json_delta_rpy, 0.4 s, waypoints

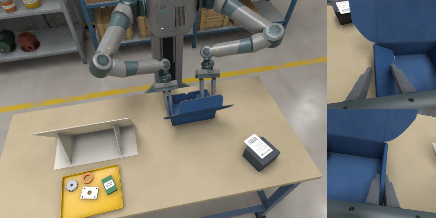R 559 -111 30, 67 1 -74, 2 -100 0, 9. L 553 110 73, 67 -11 -73, 2 -99 16, 54. Base. Camera 1367 -257 1068, -62 9 -78, 18 98 -4

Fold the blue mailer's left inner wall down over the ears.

{"right": {"position": {"x": -0.2, "y": 0.8, "z": 0.1}, "rotation": {"roll": 0.4, "pitch": -0.1, "yaw": -0.1}, "grip": 0.06}, "left": {"position": {"x": 0.2, "y": 12.2, "z": -34.0}, "rotation": {"roll": 9.0, "pitch": 0.1, "yaw": 0.1}}, "base": {"forward": 0.2, "left": -0.5, "turn_left": 0.0}}
